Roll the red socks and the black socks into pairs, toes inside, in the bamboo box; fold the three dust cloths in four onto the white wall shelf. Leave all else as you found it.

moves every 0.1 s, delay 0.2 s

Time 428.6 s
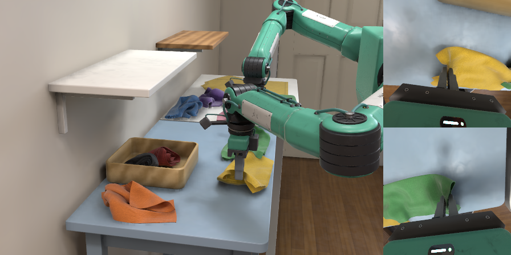C518 R556625627498600493532507595008e595530706 L534623527502600507526493596003e573568439

R501499502496500502500 L504474513498502501500
R501500501496500502500 L505476514498502500500
R501500501497500501500 L506478515499502500500
R501499500497500501500 L506480515498502500500
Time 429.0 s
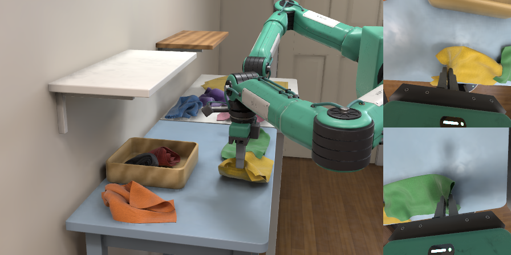C518 R556625627496599488531513594008e597531709 L535614531501600505528495596003e568565442

R501499501497500501500 L507483517495501502500e480491520
R502500501496500501500 L508485519492500503500
R502500501496500501500 L508485522491500503500
R501500501497500501500 L509487523491500503500
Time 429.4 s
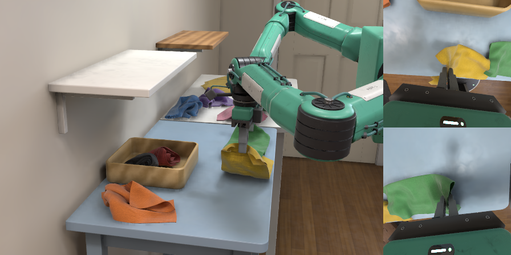C518 R556625627494599484531517594008e599533711 L538607538499600498530502595003e561562450

R501499501497500501500e502503502 L509490523491500503500e476485534
R501499500497500502500e505503505 L509494522491500503500e477478535
R501499500496500502500e506505506 L509497522490500503500e479475538
R501500501496500501500 L510501522489500503500e480475540
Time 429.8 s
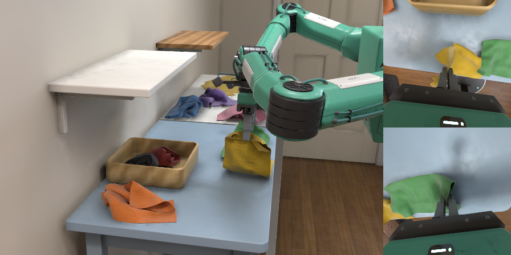C518 R556625627493598479531522593008e601534714 L541603548495599485529516594003e550556464

R500499501496500501500 L509503522489500504500e482475544
R501499500497500501500 L508505522489500504500e484477546
R501499500497500501500 L508506521489500503500e487477547
R501499500497500502500 L508507519489500503500e490477547
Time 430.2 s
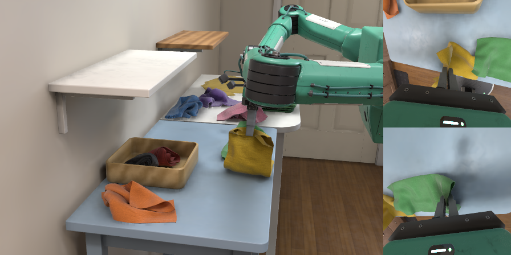C518 R556625627492596474530528591008e604536716 L545604557490595469528533590003e542545482

R501500500497500502500 L507508517490500503500e494479545
R501499500497500501500 L507509516491500503500e496481544
R501499500496500501500 L506510515492500503500e499481543
R501498500496500501500 L506511514493501503500e501483542
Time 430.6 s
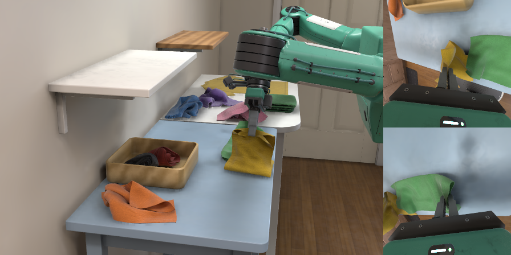C518 R556625628490594469529533590008e606538718 L548609566486587453526549583003e539536502

R502499500497501501500 L506513513492500503500e502486542
R501499499497501501500 L505513511493500502500e504489540
R501500499498500501500 L503508506496500502500e503494525
L501502501499500501500e501499508
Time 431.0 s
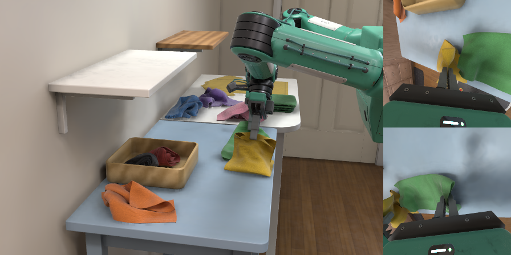C518 R556625628488593464530538588008e609539720 L550614572482581444524558578003e540529520

hold
hold
hold
hold
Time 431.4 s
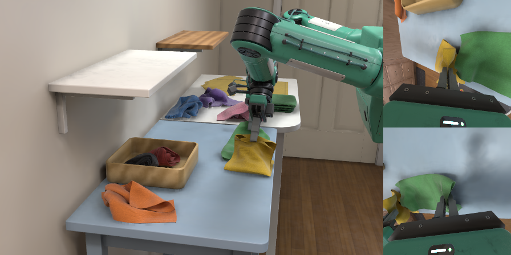C518 R556625628488592464529538588008e610540721 L549614571482581444524559578003e541528521

hold
hold
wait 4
R500499499495500502500 L501501499495500501500
R500499500490500504500 L501502500491500503500
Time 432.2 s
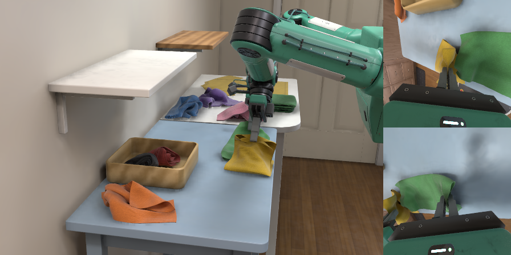C518 R556625628488592464529538588008e610540721 L550614572482581444524559578003e540528522

R501499501488500504500 L502503502490500504500
R501499501489500504500 L502502502491500503511e505496527
R500498499493500503500 L501500499494500502500
L499497497498500501509
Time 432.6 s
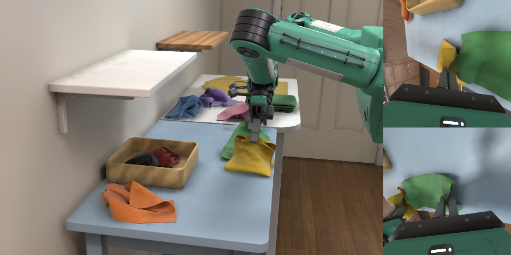C518 R556625628484585450527552581008e617546726 L550616572479572434521569569008e542529531

R500499498 L500496497
L501495500
L504492508503500499500
L505488513506500498500
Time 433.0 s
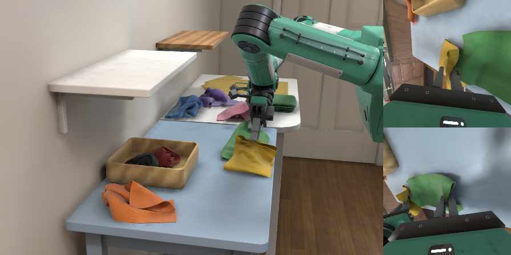C518 R556625628483584448526555580008e618547727 L550615572479571433521571568017e542527533

L504486511508500498500
L503486506509500498505
L501484500511500497500
L500481497514500495505
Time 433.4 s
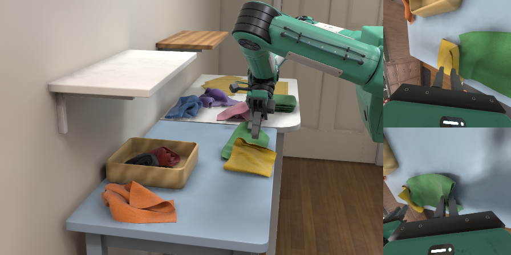C518 R556625628483584448526555580008e618547727 L551610577481578440523563575020e543524529

L498479492515500495500
L497480490514500496500e503492456
L498487493509500497500
L500495497
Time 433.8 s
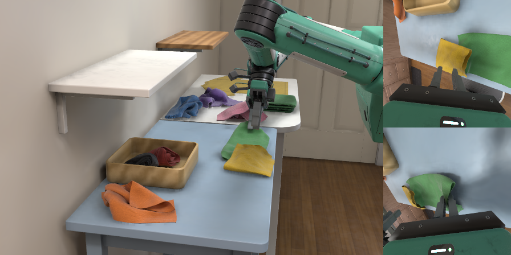C518 R556625628483584448526555580008e618547727 L550601575486590458526544586025e543521512

hold
hold
hold
hold
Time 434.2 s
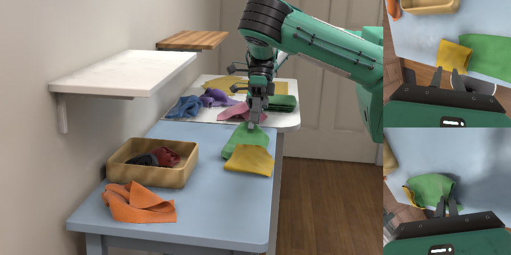C518 R556625628483584448526555580008e618547727 L550600574487591460527542587025e543520509

R501499498
R501499497 L501500498
hold
hold
hold
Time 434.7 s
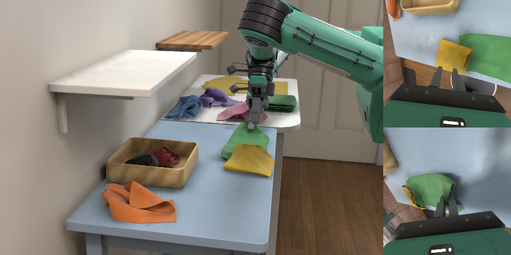C518 R556625627483584448526555580008e618547727 L550600574487591460527542587025e543520509

R501490496504500499500 L496495485506500498503
R500482492509499497500 L492492471512500496505
R499478487512499496500 L491492462516500495500
R498479486512499496500e474472478 L492494463516500495503
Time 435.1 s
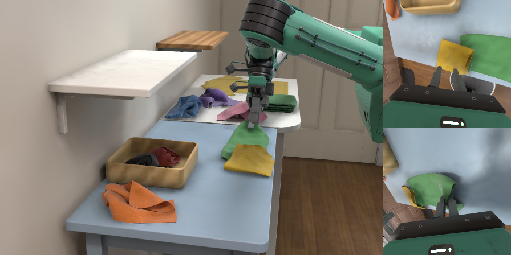C518 R556620626485588455527548584008e615543724 L548598566491595471528531591030e545521497

R498481488511499496500 L492495466515500495500
R498482488511499496500 L492496467515500496500e525518436
R498484487512499496500 L492497467515500496500e529519441
R497483484512499496500 L492498466514500495504
